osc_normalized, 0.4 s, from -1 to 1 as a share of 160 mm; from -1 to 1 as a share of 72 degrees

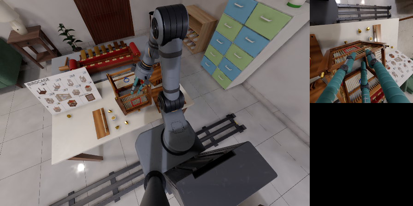R 458 89 273, -1 48 -87, -54 73 41, 39. Base. Camera 1 142 874, 45 -20 -87, -41 -91 0

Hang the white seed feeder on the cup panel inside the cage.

[-0.039, 0.377, 0.286, -0.049, -0.013, 0.284, 0.10, 0.000, 0.000, 0.000]
